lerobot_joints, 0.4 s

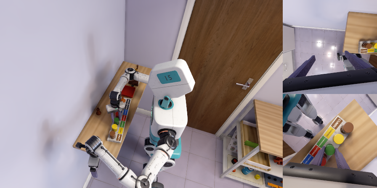R joints 84 25 -79 104 -89 94 -37, 403 -38 78, -5 11 -99, 90 43 0, 42. L joints 117 62 -92 93 104 -111 33, 441 370 234, 0 0 -100, 0 -100 0, 128. Torso joints 385. Base. Camera 258 752 1335, -2 -65 -76, -99 -7 9
{"right_j1.pos": 84.4, "right_j2.pos": 24.9, "right_j3.pos": -79.1, "right_j4.pos": 104.2, "right_j5.pos": -88.5, "right_j6.pos": 93.7, "right_j7.pos": -36.6, "right_grip.pos": 33, "left_j1.pos": 116.9, "left_j2.pos": 62.0, "left_j3.pos": -92.4, "left_j4.pos": 92.6, "left_j5.pos": 104.2, "left_j6.pos": -110.6, "left_j7.pos": 33.1, "left_grip.pos": 100, "t1.pos": 385.5, "forward.pos": 0.0, "left.pos": 0.0, "turn_left.pos": 0.0}

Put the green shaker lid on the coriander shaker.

{"right_j1.pos": 84.4, "right_j2.pos": 24.8, "right_j3.pos": -79.2, "right_j4.pos": 104.1, "right_j5.pos": -88.6, "right_j6.pos": 93.7, "right_j7.pos": -36.5, "right_grip.pos": 46, "left_j1.pos": 116.9, "left_j2.pos": 62.0, "left_j3.pos": -92.4, "left_j4.pos": 92.7, "left_j5.pos": 104.2, "left_j6.pos": -110.6, "left_j7.pos": 33.1, "left_grip.pos": 100, "t1.pos": 385.5, "forward.pos": 0.0, "left.pos": 0.0, "turn_left.pos": 0.0}
